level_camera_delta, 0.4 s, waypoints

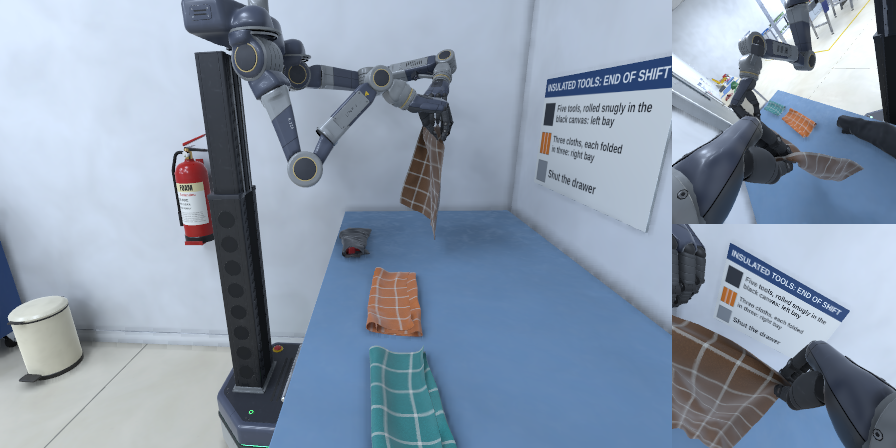R 295 70 1037, 37 91 18, 93 -35 -12, 0, tips 15 40 124, 21 51 126, 4 49 126, -13 47 122, -27 49 109. L 317 40 1256, -5 99 -10, 48 11 87, 0, tips 13 -41 125, 22 -51 126, 3 -48 126, -13 -47 121, -28 -48 109. Base. Camera 1282, -1 30 95, 100 4 0

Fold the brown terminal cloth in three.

R502484496491502498500t502515495i499491497m500495497r500500500l500500500 L506509502497495502500t503480492i497513494m501505497 B500500500
